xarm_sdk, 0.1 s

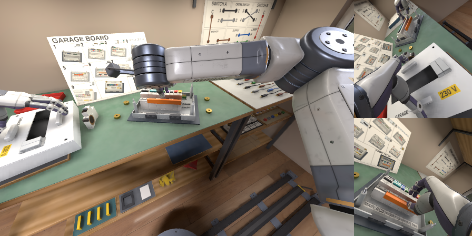R 548 34 111, 36 -3 -93, 92 -13 36, 18, tips 15 31 124, 24 64 125, 7 63 125, -10 41 61, -22 39 55. L 424 443 67, 1 -2 -100, -53 85 -2, 96, tips 15 36 106, 21 -130 107, 4 -130 108, -13 -131 104, -31 -125 83. Base. Head -2 41. Camera 134 -3 337, 75 -3 -66, -4 -100 0
right.set_servo_cartesian([548.1, 34.0, 110.9, 158.8, -1.0, 82.1])
right.set_gripper_position(158)
right.move_thumb(15.2, 30.6, 124.1)
right.move_index(23.9, 63.6, 125.1)
right.move_middle(6.6, 63.4, 124.8)
right.move_ring(-9.7, 40.7, 60.9)
right.move_little(-21.8, 39.4, 55.3)
left.set_servo_cartesian([423.9, 443.2, 67.3, -178.7, 0.0, -148.3])
left.set_gripper_position(850)
left.move_thumb(15.5, 36.5, 106.0)
left.move_index(20.6, -129.6, 107.1)
left.move_middle(4.0, -130.2, 108.0)
left.move_ring(-12.5, -130.7, 104.3)
left.move_little(-30.7, -125.1, 83.1)
base.move(0.0, 0.0, 0.0)
head.move(-2.1, 41.2)

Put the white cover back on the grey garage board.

right.set_servo_cartesian([553.4, 24.2, 130.8, 160.3, -0.9, 85.6])
right.set_gripper_position(159)
right.move_thumb(15.4, 30.5, 124.2)
right.move_index(23.8, 63.9, 125.1)
right.move_middle(6.6, 63.2, 124.8)
right.move_ring(-9.7, 38.9, 63.4)
right.move_little(-20.8, 39.4, 59.3)
left.set_servo_cartesian([423.9, 442.9, 67.8, -178.7, 0.1, -148.3])
left.move_thumb(15.4, 36.6, 105.8)
left.move_index(20.7, -129.6, 107.0)
left.move_middle(4.0, -130.4, 107.9)
left.move_ring(-12.4, -131.2, 104.4)
left.move_little(-31.2, -125.6, 82.9)
base.move(0.0, 0.1, 0.0)
